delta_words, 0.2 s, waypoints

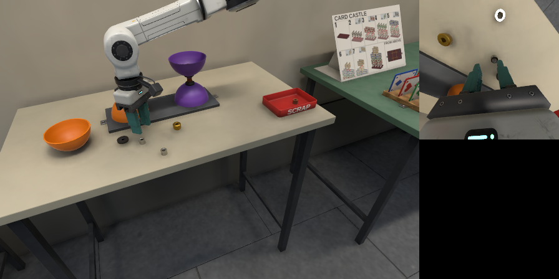R -217 406 608, 0 100 0, -36 0 -93, 36. Base. Camera 461, -3 61 79, 100 5 0

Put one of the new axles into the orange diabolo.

R left 2 down 8 near 7 tipaway 0 B500499500
